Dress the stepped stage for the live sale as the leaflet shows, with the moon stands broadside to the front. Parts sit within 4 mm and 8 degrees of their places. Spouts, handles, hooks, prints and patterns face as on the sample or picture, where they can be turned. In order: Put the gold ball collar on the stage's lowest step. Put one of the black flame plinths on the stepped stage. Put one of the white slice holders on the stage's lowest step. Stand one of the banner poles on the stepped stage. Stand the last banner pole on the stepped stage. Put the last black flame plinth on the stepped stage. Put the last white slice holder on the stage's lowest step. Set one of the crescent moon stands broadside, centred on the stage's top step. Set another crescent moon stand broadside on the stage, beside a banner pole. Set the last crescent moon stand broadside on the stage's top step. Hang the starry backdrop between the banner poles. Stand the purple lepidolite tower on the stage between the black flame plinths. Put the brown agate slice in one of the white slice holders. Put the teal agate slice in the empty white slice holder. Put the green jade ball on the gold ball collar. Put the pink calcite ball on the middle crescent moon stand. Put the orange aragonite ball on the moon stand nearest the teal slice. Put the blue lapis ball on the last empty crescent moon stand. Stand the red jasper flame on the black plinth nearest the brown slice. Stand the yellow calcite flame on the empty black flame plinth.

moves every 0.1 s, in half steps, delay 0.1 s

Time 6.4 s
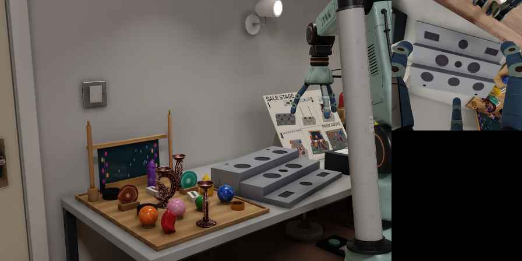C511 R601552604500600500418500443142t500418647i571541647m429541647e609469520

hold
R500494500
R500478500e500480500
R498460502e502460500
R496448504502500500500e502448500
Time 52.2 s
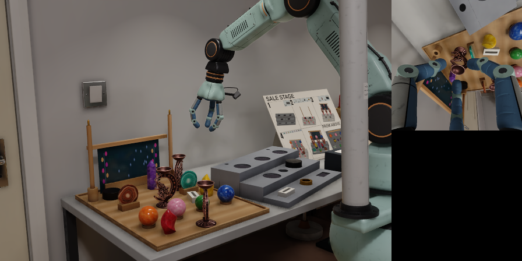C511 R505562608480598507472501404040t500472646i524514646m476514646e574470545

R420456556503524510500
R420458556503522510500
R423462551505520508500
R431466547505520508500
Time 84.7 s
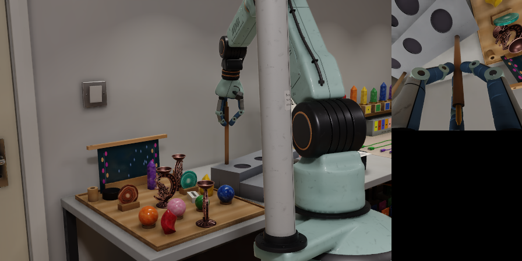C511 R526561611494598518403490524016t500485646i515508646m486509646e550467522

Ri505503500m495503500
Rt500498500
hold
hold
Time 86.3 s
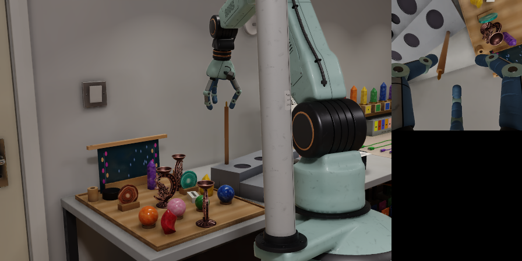C511 R517546605495598518404490524070t500457647i537521646m463522647e548463515

R417546462496518500500
R411550466494528500500
R412552470492534501500
R412554474492536503500
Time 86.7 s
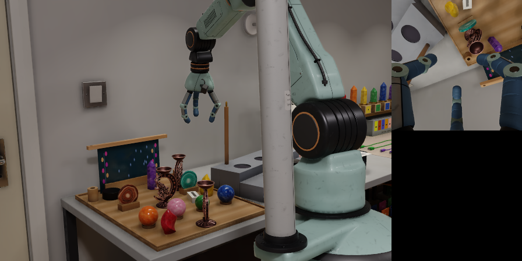C511 R497557596497599515409491540072t500456647i538522646m462522647e537467516

R414554480494534502500
R413556484494534504500
R413558486492536505500
R415560488492536505500
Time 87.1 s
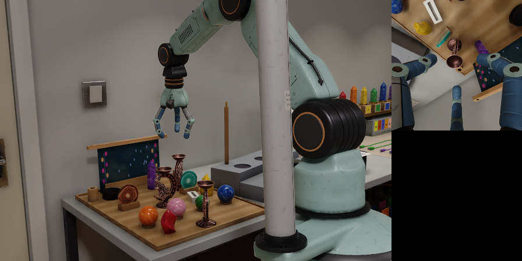C511 R480567592499599511421492560072t500456647i538522646m462522647e529474520

R415560488494534504500
R415560488494534504500
R417560486494536504500
R419560486496536506500
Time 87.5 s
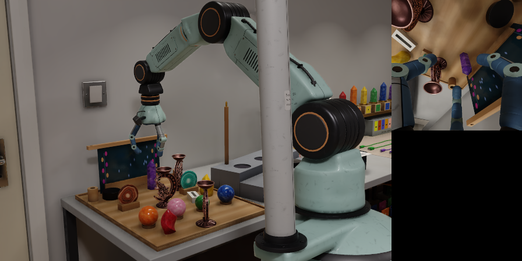C511 R459582589499600505443495582072t500456647i538522646m462522647e513491526

R417562484496532506500
R417562482496528506500
R423558483498520504500
R429554483
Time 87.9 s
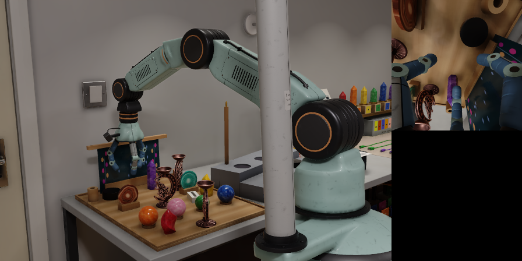C511 R441596585497600503463496593072t500456647i538522646m462522647e502507528

R447544486
R467528490
R486514495
R496506498
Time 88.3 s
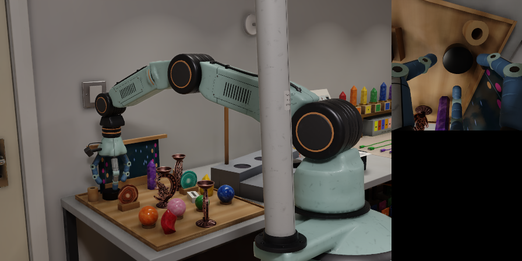C511 R431603583497600503465496594072t500456647i538522646m462522647e497517527

hold
hold
R500504500
R500512500
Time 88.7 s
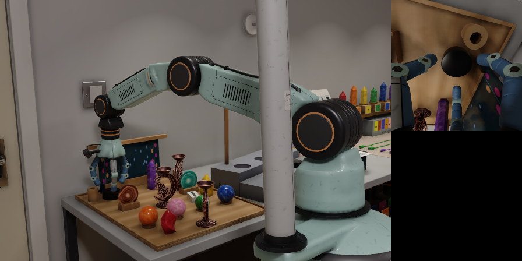C511 R430604582496600503465496594072t500456647i538522646m462522647e497518527

R498524502502500502500
R498530502
R500526500
R500518500
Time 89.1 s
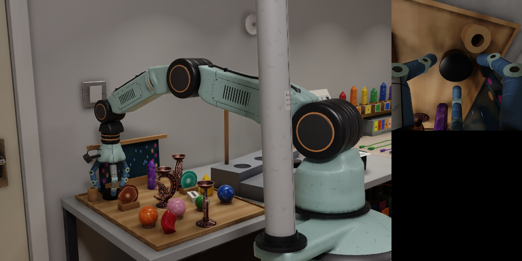C511 R430609583495600504465495594072t500456647i538522646m462522647e497519528

R500510500
hold
hold
Rt500505500i496498500m504497500
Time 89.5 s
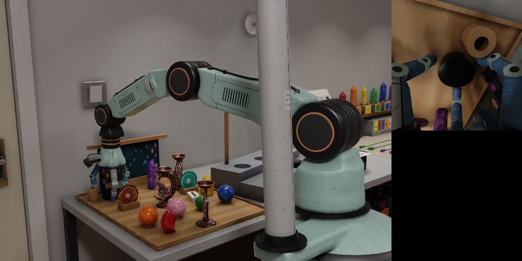C511 R430611583495600504465494594072t500456647i538522646m462522647e496521528

hold
Rt500505500i496498500m504497500
Rt500505500i496498500m504497500
Rt500505500i496498500m504498500
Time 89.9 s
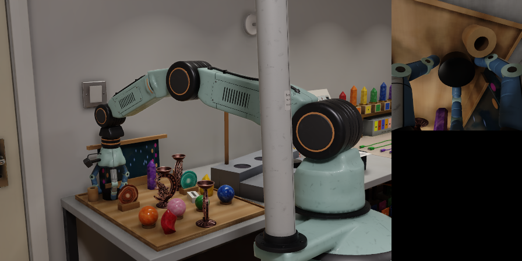C511 R430611583495600504465494594063t500461647i535520646m466520647e496521528

Rt500505500i496498500m504498500
Rt500505500i496498500m504498500
Rt500502500i499499500m501499500
Rt500509497i489493497m512493496
Rt500517494i479487492m522487491
Rt500523491i472483487m528483487
Ri473484488
hold
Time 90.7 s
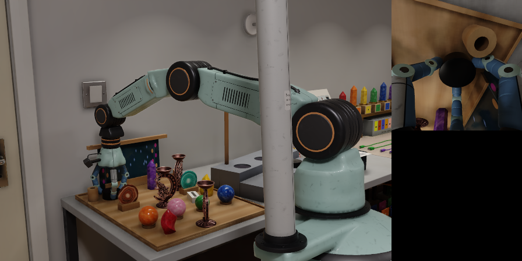C511 R430611583495600504465494594053t500467646i531518646m470518646e496521528

hold
R502488500i474485488
R506476500
R522464502
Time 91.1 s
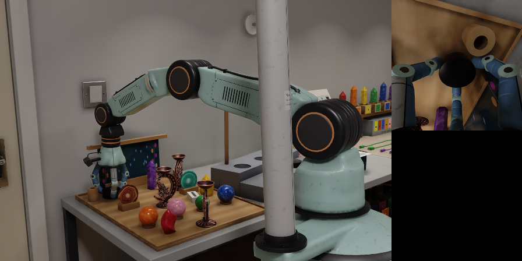C511 R430610583495600504465494594053t500467646i530518646m470518646e497520528

R542454503500498500500
R566444503500494500500
R582438504500490498500
R590438502500488498500
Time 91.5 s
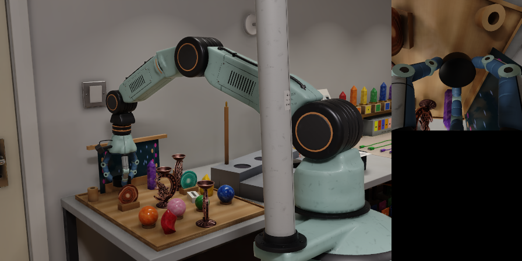C511 R441599583495600504462494592053t500467646i530518646m470518646e502506527

R592442500498488498500
R596448499498488498500
R600454501500488498500
R600458499500488498500
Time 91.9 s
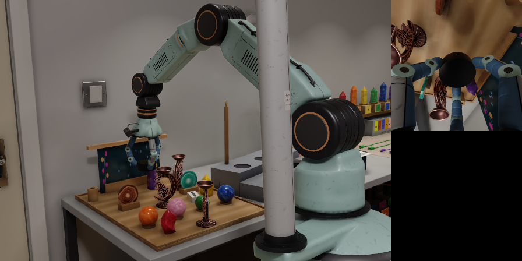C511 R465586583495600504453494588053t500467646i530518646m470518646e519483524

R602462499498488498500
R604468501498488498500
R604472501500488500500
R606478501500488500500
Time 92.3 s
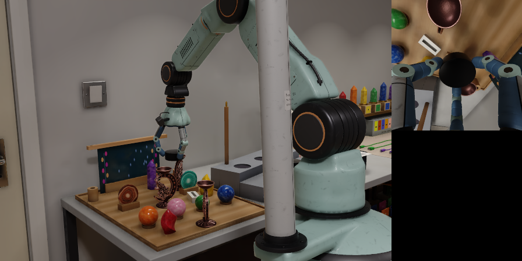C511 R487579583494600503445494583053t500467646i530518646m470518646e532471520

R608484503500488498500
R607490505498488498500
R609496507498488498500
R609502509500488498500
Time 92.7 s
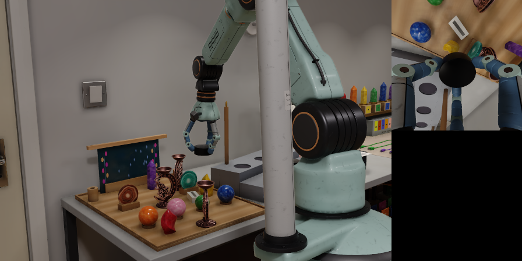C511 R508577584494600502438495578053t500467646i530518646m470518646e541466517

R607508511500488498500
R605516515500488498500
R604524519500488498500
R600532523500488498500
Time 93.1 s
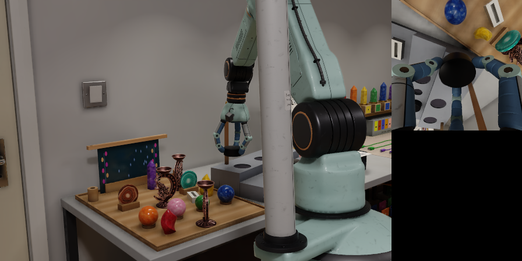C511 R532580586494600502431495572053t500467646i530518646m470518646e550464518

R596538527500490498500
R593544534500490498500
R585550538500488498500
R567550537502490498500
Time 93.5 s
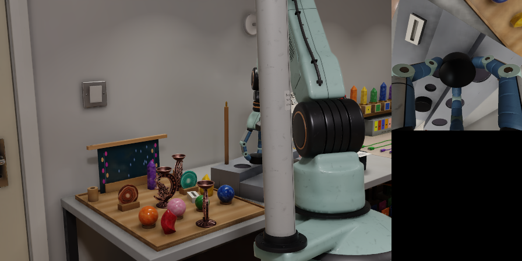C511 R555590594495600500424496565053t500467646i530518646m470518646e560470528

R550544533502492500500
R532534524
R519524515
R509512507
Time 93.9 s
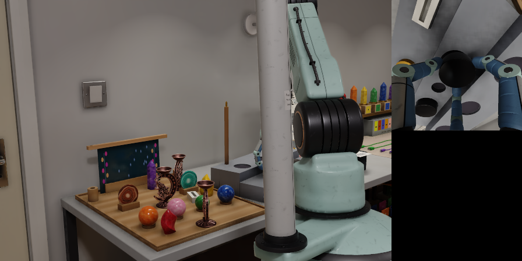C511 R563598599494600501422495562053t500467646i530518646m470518646e564476536

hold
Rt500521492i473486488
hold
hold
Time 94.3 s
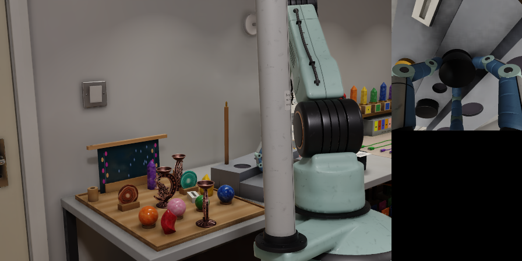C511 R563598600495600501422495562053t500467646i530518646m469517646e564476536

R500502500
R500504498
R500508498
R500510500
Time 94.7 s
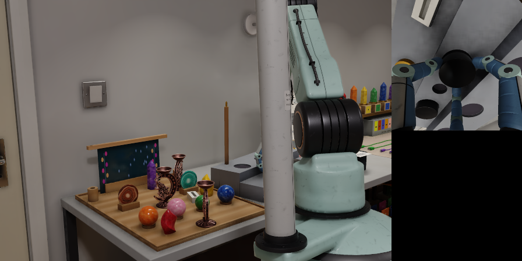C511 R563599599495600501422495562053t500467646i530518646m469517646e564477536

R500510500
R500510500i474485488m528485487
R500510500
R500510500
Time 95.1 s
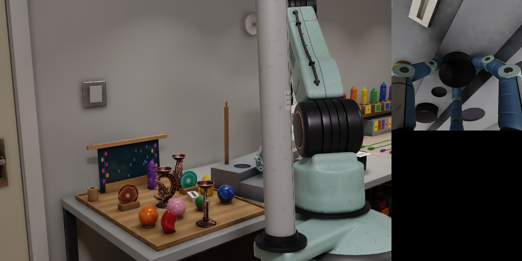C511 R563601599495600501422495562053t500467646i530518646m469518646e564478537

hold
R500500500
R500500500
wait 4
Rt500519493i476487490m525486489
Rt500509498i489494497m512493497
Rt500499500i501500500m499500500
Rt500497500i502501500m498501500
Rt500496500i503502500m496502500
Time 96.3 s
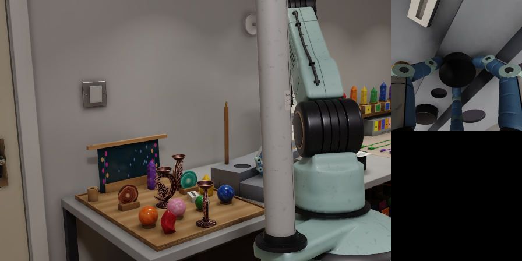C511 R563602599495600501422495562056t500465647i531519646m468518646e564478538

Rt500492500i506503500m494503500
Ri506503500m494503500
Rt500494500i504502500m497502500
hold
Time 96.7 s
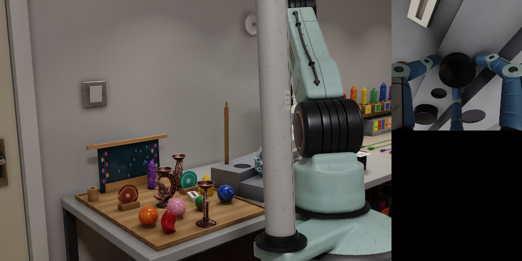C511 R563602599495600501422495562069t500458646i537522646m463521646e564478538

R500492500t500499500
R500480500
R496474496500502500500
R489476493500506500500t500502500i499499500m502499500
